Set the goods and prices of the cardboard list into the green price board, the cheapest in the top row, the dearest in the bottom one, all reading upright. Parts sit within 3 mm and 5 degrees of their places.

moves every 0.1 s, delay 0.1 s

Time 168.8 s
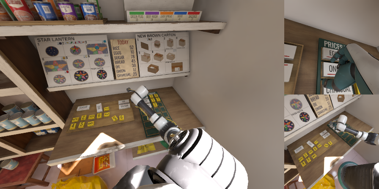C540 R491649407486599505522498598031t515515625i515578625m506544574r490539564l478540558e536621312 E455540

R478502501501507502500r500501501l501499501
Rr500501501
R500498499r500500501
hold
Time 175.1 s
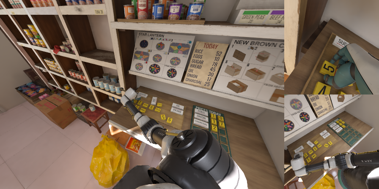C540 R481658415486599510546498589016t515525624i516570625m506543572r491540563l479539557e511617315 E455540

R500486499m500500497r500500497
R500482498
R506481497500502500500t501511497m500500497r499500497l500500498
R517480495500506500500
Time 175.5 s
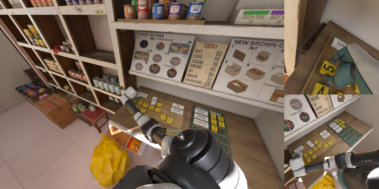C540 R481655415486599510546498589016t515525625i515570625m506543568r491540560l479540554e511617315 E455540

R530485492500510500500m500500497r500501498l500500498
R541491490500514500500
R543497489500515500500
R539498490500514500500m500501498r499501499l500501499
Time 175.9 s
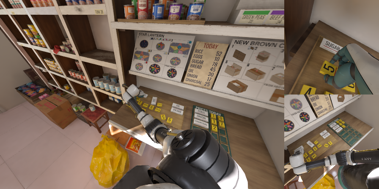C540 R490649413487598512556498583016t515526624i515570625m506543564r490540557l479540552e518619315 E455540

R526498493500509500500
R513498496
Rm500501500r500502499l500501499
hold
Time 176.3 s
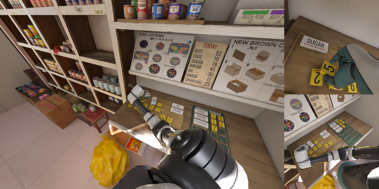C540 R501649411488598513566498575016t515526624i515570625m506544563r490541557l478541551e526620314 E455540

hold
hold
hold
B499501493
B499502480
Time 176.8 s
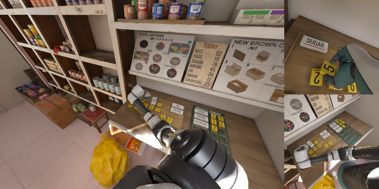C540 R501649411488598513566498575017t515526624i515570625m506545563r490543556l478542550e526620315 E455540

B498503465
B497505452
B496506441
B496507431
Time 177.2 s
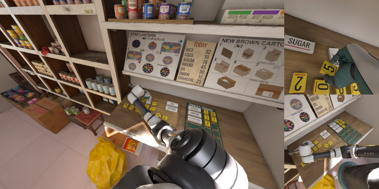C540 R501649410488598513566498575017t515526624i515570625m506545563r490543556l478542550e527620314 E455540

B495508425
B495509422
B495508422
B496507425
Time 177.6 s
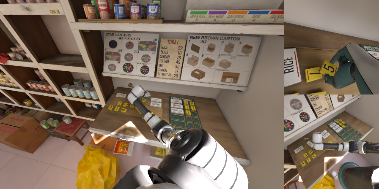C540 R501649411488598513566498575017t515526624i515570625m506545563r490543556l478542550e526620314 E455540

B496507430
B496507439
B496505450
B497504463
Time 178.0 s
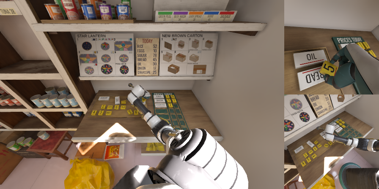C540 R501649411488598513566498575017t515526624i515570625m506545563r490543556l478542550e526620315 E455540

B499502477
R500499499500501499500
hold
R499499500
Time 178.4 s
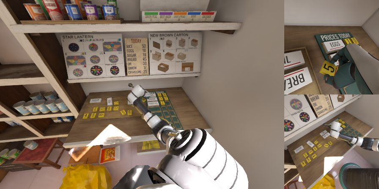C540 R501649411488598513567498575017t515526624i515570625m506545563r490543556l478542550e526620315 E455540

hold
hold
hold
hold
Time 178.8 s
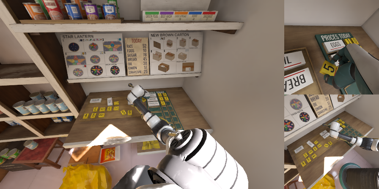C540 R502649411489599513567498574017t515526624i515570625m506545563r490543556l478542550e526620314 E455540

hold
R512498496500504500500
R526498493500509500500
R544498490500515500500
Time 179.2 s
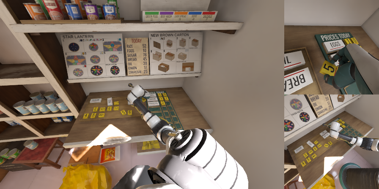C540 R502649410489599513568498573017t515526624i515570625m506545563r490543556l478542550e527620314 E455540

R553498488500519500500
R559498486500521500500
R560498486500522500500
R560498486500522500500
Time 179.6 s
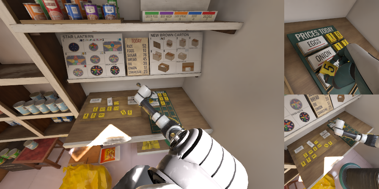C540 R521650407492599515583498556017t515526624i515570625m506545563r490543556l478542550e541619314 E455540

R560498486500522500500
R560498486500522500500
R558498487500521500500
R551498488500519499500
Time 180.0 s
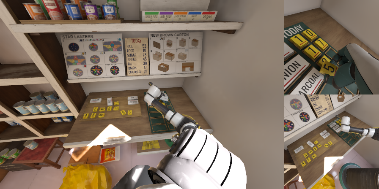C540 R544650402497598517595498530017t515526624i515570625m506545563r490543556l478542550e560611314 E455540

R541498490500515499500
R524498494500509500500
hold
hold
